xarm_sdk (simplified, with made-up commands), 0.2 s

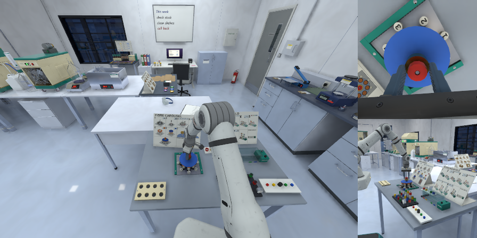R 548 258 117, 0 0 -100, -98 19 0, 39. Base. Camera 7 175 857, 77 22 -60, 28 -96 0
arm.set_servo_cartesian([547.6, 257.8, 117.2, 179.8, -0.1, -101.1])
arm.set_gripper_position(303)
base.move(0.0, 0.0, 0.0)

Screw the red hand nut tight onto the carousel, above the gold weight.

arm.set_servo_cartesian([545.7, 256.8, 150.3, 179.8, 0.0, -101.6])
arm.set_gripper_position(465)
